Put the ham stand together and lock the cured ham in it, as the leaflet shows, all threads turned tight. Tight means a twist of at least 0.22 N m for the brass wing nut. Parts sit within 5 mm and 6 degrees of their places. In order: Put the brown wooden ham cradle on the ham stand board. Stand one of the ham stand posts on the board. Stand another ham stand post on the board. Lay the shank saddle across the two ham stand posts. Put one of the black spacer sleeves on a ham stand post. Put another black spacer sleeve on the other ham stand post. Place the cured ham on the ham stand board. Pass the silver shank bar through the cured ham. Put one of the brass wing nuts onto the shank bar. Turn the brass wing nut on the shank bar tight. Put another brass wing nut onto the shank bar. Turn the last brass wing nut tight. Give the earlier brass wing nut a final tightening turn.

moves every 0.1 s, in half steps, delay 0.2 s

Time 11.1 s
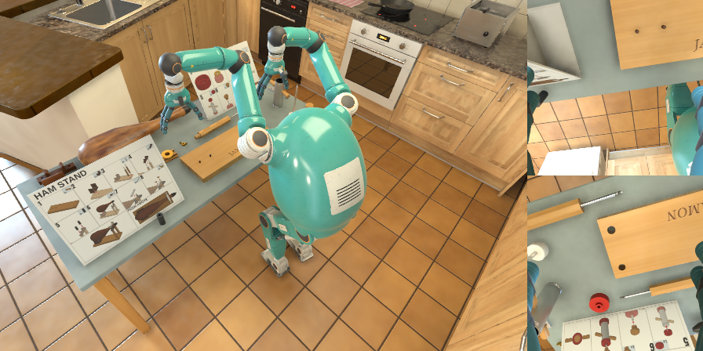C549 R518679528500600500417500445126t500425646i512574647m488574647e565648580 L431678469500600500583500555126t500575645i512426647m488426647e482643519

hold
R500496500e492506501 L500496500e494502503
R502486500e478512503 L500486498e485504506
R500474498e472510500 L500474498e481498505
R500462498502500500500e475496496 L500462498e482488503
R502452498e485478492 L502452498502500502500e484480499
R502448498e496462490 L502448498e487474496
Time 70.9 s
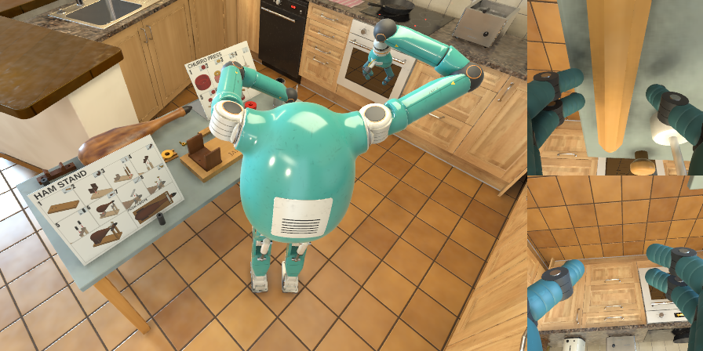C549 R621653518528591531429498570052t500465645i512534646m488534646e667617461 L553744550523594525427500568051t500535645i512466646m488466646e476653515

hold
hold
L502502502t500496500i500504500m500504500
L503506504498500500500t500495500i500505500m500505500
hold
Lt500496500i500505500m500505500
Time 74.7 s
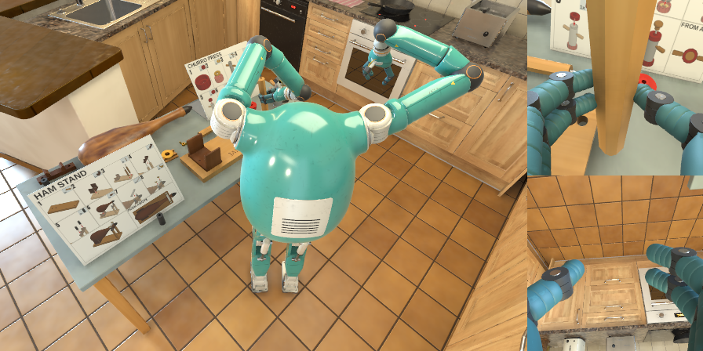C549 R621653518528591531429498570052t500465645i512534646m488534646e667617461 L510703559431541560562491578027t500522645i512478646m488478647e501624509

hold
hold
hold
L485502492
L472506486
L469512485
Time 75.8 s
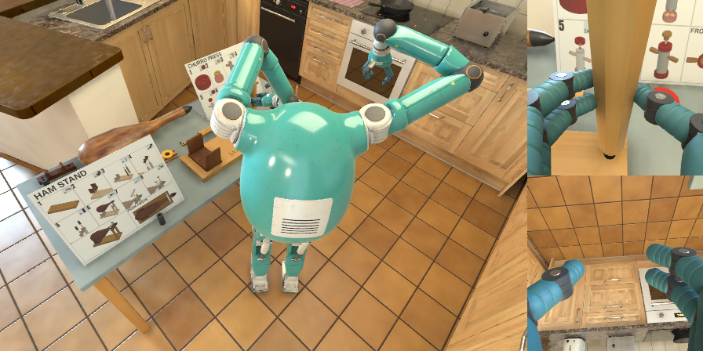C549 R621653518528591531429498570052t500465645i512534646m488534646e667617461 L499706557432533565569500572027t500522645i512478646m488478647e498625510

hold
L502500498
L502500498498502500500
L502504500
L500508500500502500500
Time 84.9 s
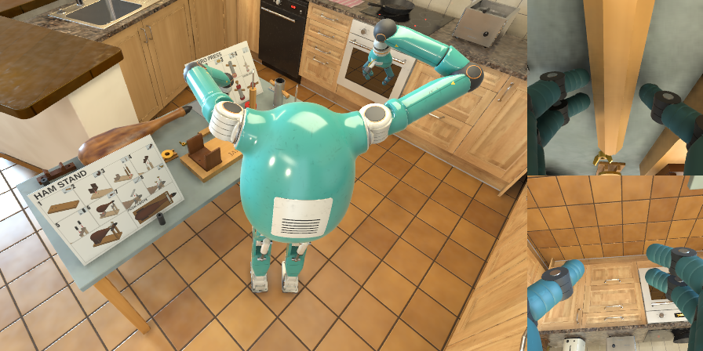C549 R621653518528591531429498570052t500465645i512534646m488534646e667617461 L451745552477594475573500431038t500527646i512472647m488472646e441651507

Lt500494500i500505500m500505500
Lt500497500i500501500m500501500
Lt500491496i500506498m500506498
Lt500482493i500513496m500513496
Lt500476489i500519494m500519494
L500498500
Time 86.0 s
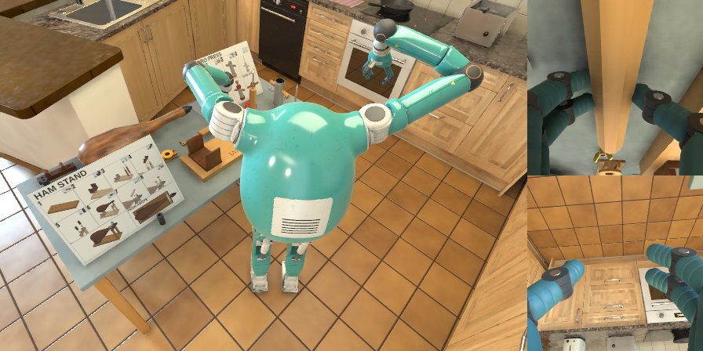C549 R621653518528591531429498570052t500465645i512534646m488534646e667617461 L451742552477594475573500432027t500521645i512476646m488476646e440648506

L524392484510492498500e472418474
L531384481514492498500e473412468
L537384478514492498500e476422463
L539384476514490498500e478430461
L537382478516490498500e484430460
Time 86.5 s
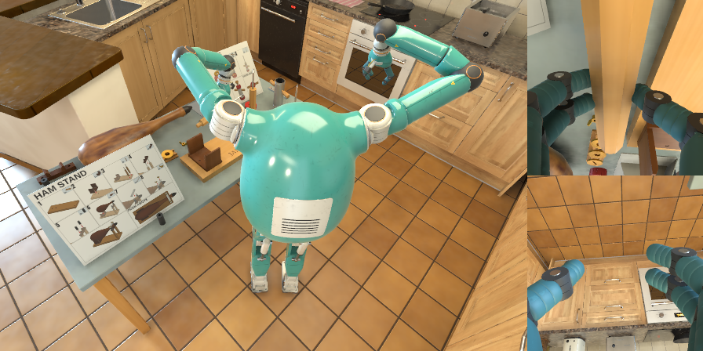C549 R621653518528591531429498570052t500465645i512534646m488534646e667617461 L456718549479596482576505435027t500521645i512476646m488476646e434631500

L537386476514490498500
L539384478514490498500
L539386476514490498500
L539384476514490498500
L541386475516490498500e507448469
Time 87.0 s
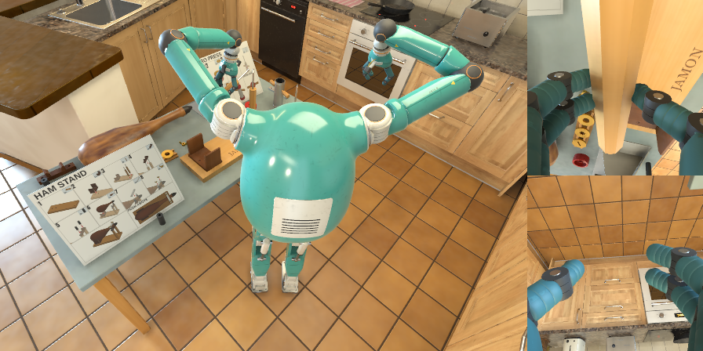C549 R621653518528591531429498570052t500465645i512534646m488534646e667617461 L466687543482598495582512444027t500521645i512476646m488476646e430613489

L545390475518488497500
L562400468526484498500
L577418460532480497500
L594448455542474495500
L608476453548470495500e549446488
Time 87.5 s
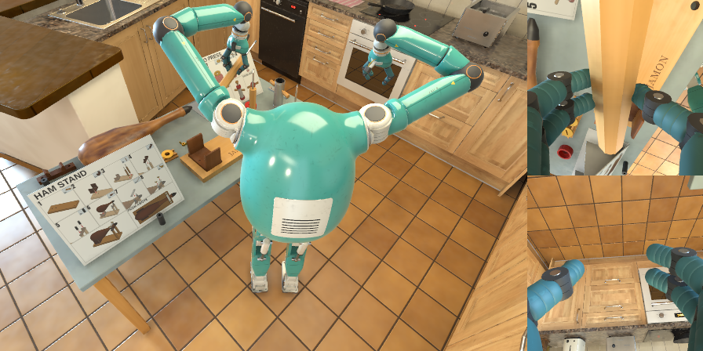C549 R621653518528591531429498570052t500465645i512534646m488534646e667617461 L482654535484598515589521459027t500521645i512476646m488476646e432598479

L612494464552468494500e575444500
L610500481553466492500e601446509
L606508504555466491500e626452517
L601514523555466491500e643466520
R500496500 L597526535557466491500
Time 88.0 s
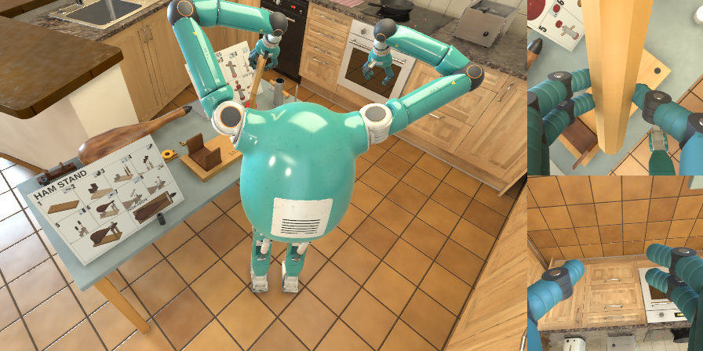C549 R621653518528591531429498570052t500465645i512534646m488534646e667617461 L508649527480584550596527494027t500521645i512476646m488476646e448586479

L590556543555466491500
L586566545553468492500
L578582544550470494500
L563576539540476496500
L547560531532482495500
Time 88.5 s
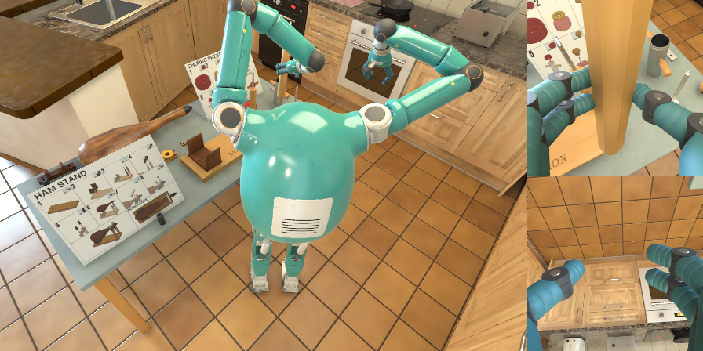C549 R621653518528591531429498570052t500465645i512534646m488534646e667617461 L534660537464552577593512534027t500521645i512476646m488476646e493586487

L523530517517490495500
L505510505
L498500500500500500500
hold
B499500501
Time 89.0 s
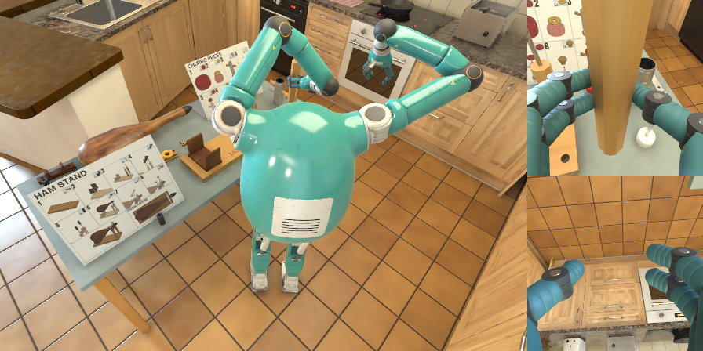C549 R622653518528591531429498570052t500465645i512534646m488534646e667617461 L544672544455535582588499548027t500521645i512476646m488476646e515601491

B492500508
B478499521
B463497536
B451496547
B445496552
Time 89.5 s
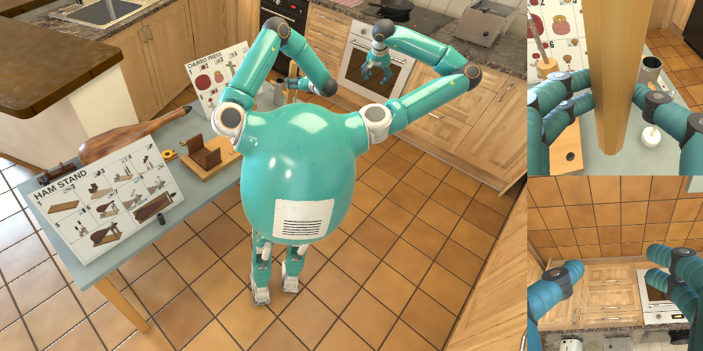C549 R618653517526591531426499567052t500465645i512534646m488534646e666617460 L539673539451535580585500552027t500521645i512476646m488476646e512601481

B444496554
B449496550
Lt500479491i500520493m500519493 B457496542
B470498529
B486499514
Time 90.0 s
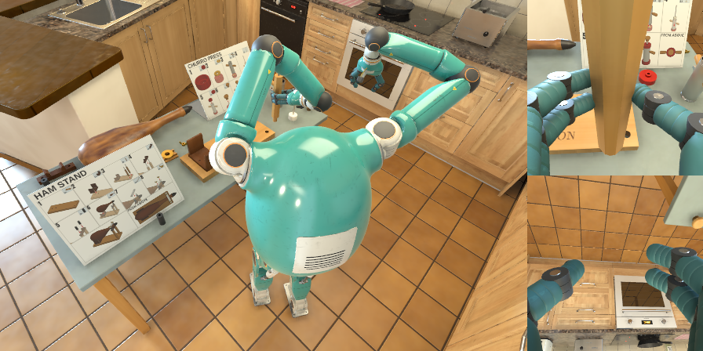C549 R604653500520591536414498551052t500465645i512534646m488534646e661617456 L522672507437535569574500567027t500521645i512476646m488476646e506601447

hold
hold
hold
hold
hold
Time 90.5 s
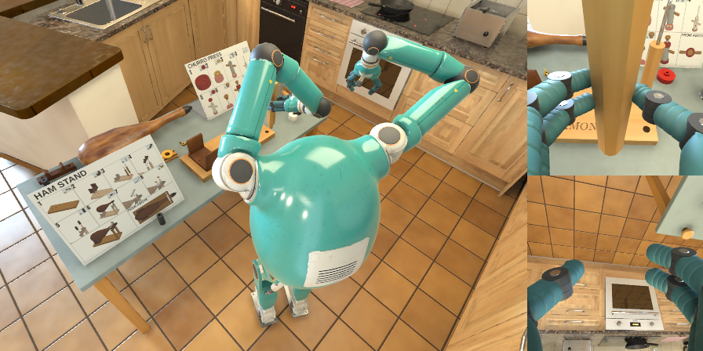C549 R601653498518591537412498548052t500465645i512534646m488534646e661617455 L520672502434535567571500570027t500521645i512476646m488477646e506601443

hold
hold
hold
hold
L497520519
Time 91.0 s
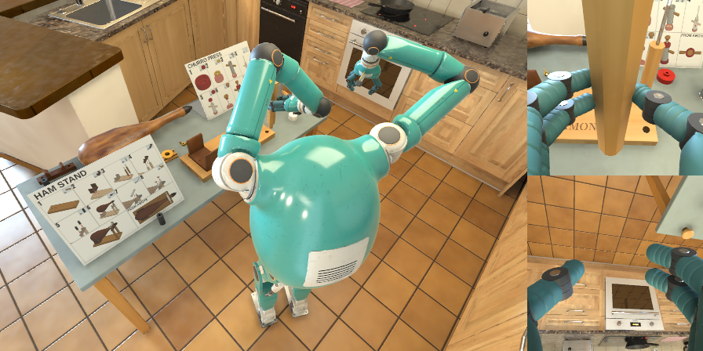C549 R601653498518591537412498548052t500465645i512534646m488534646e661617455 L520672502434535567571500570027t500521645i512476646m488477646e506601443

L493546544
L488570565
L485578575
L484584577500502500500
L486582577
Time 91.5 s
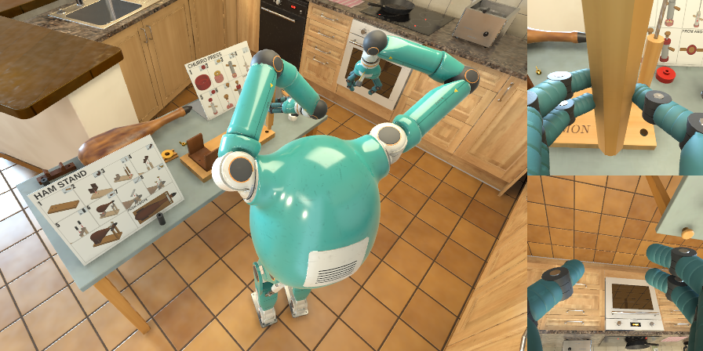C549 R601653498518591537412498548052t500465645i512534646m488534646e661617455 L518683512434535566571500570027t500521645i512476646m488477646e507614450

L488570567
L490556550
L494530527
L499508508
hold
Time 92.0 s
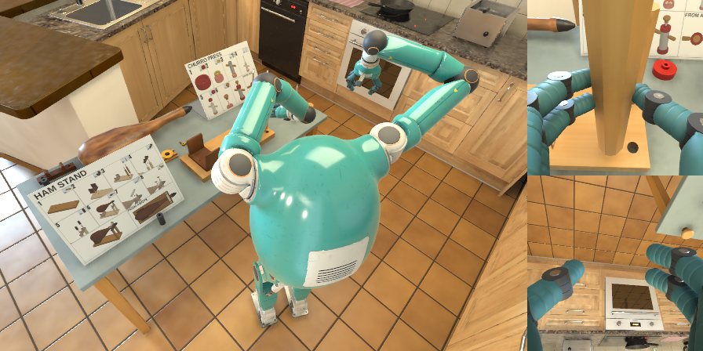C549 R601653498518591537412498548052t500465645i512534646m488534646e661617455 L514702529434535567571500570027t500521645i512476646m488477646e508632455

L500500500500502500500
L500500500
hold
L503498504
L511500517500498500500
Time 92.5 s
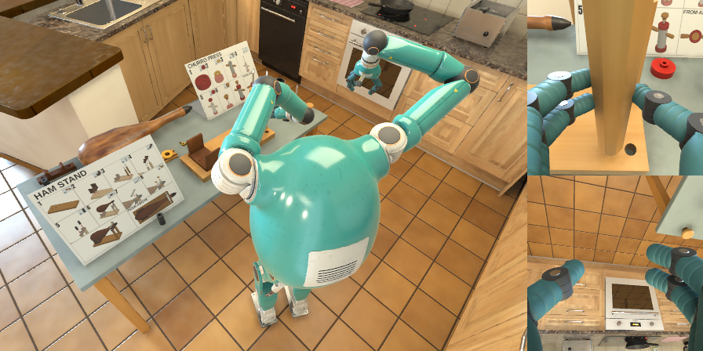C549 R601653498518591537412498548052t500465645i512534646m488534646e661617455 L514702530435535567572500569027t500521645i512476646m488477646e508632455

L521506531
L524514535500498502500
L519516529
L511516517e508542501
L503514506502500500500e496528503
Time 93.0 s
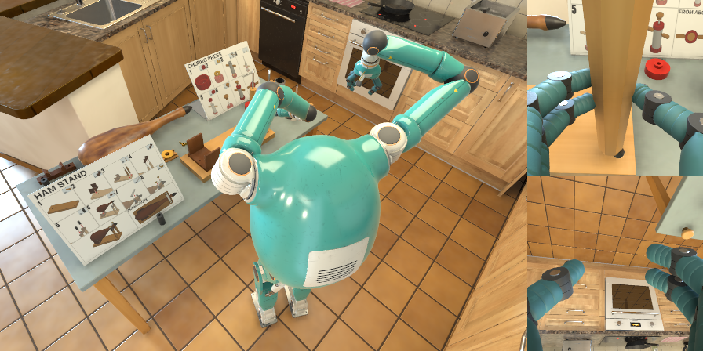C549 R601653498518591537412498548052t500465645i512534646m488534646e661617455 L517703536434534566571501571027t500521645i512476646m488477646e512639455

hold
L500504500
hold
hold
hold
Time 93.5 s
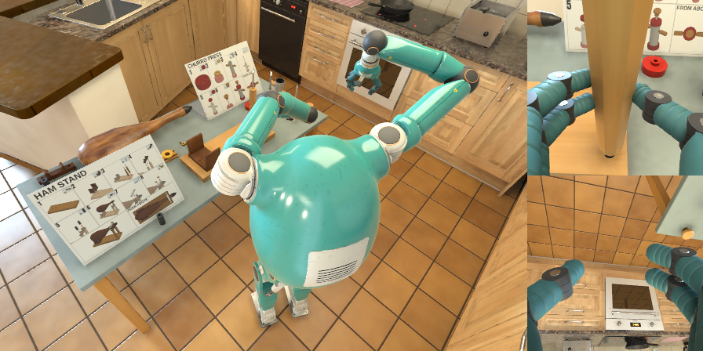C549 R601653498518591537412498548052t500465645i512534646m488534646e661617455 L519706538433534566571500571027t500521645i512476646m488477646e512646455

L500502498
L500504498498498500500
L500506500
L500508500
L500510500
L500510500e494514503
